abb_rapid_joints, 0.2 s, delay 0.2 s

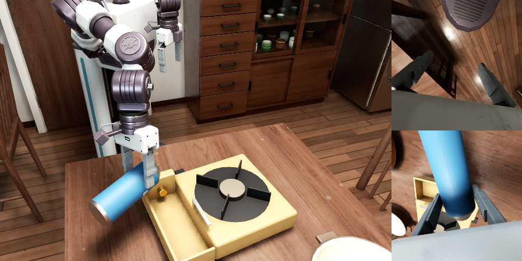R joints -41 141 2 69 -49 35 35, 537 -602 150, 13 -23 -96, -96 21 -18, 65. L joints 139 0 -95 120 -57 38 -140, 303 -60 192, 0 0 -100, 0 100 0, 104. Torso joints 511. Camera 918 -1046 697, -37 73 -58, 89 46 0
T_ROB_R: MoveAbsJ [-40.5,140.9,2.4,69.4,-49.2,35.4,34.6], vmax, fine, tool0;
T_ROB_R: g_MoveTo 65.0;
T_ROB_L: MoveAbsJ [138.6,0.1,-95.1,120.3,-57.0,38.1,-140.3], vmax, fine, tool0;
T_ROB_L: g_MoveTo 104.0;
Set_torso [510.9];

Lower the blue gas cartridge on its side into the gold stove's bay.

T_ROB_R: MoveAbsJ [-43.4,139.5,0.1,62.8,-29.7,44.4,3.0], vmax, fine, tool0;
T_ROB_R: g_MoveTo 50.0;
